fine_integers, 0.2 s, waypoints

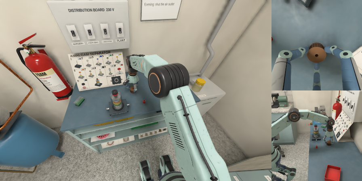R 599 107 34, 0 1 -100, 99 16 0, 51, tips 0 -33 146, 29 17 147, -29 17 146. Base. Head -11 46. Camera 60 194 573, 68 -14 -72, -20 -98 0
59925,10750,3435,-20299,-23949,-98,5090,0,-3326,14643,2852,1662,14679,-2941,1723,14638,0,0,0,-2005,8008

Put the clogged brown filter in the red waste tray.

59930,10747,3418,-20299,-23948,-96,3267,0,-1842,14142,1081,597,13924,-1112,652,13882,-1,2,0,-2033,8004
